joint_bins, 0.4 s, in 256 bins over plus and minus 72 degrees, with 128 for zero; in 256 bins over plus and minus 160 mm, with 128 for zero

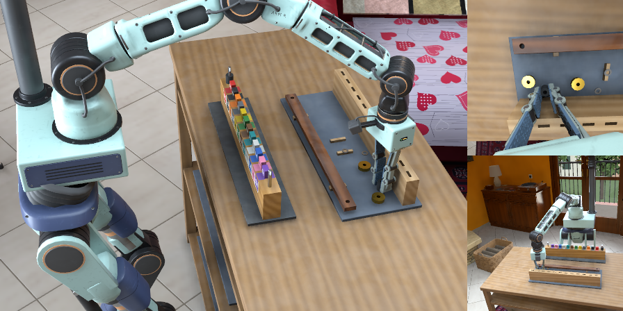R joints 1 66 -28 59 29 61 -41, 663 -159 36, 0 0 -100, -23 97 0, 19. Torso joints 387. Base. Camera 57 -1341 1169, 17 76 -63, 97 -23 -1

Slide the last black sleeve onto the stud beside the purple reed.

128 125 128 129 127 131 128 0 128 128 128 128
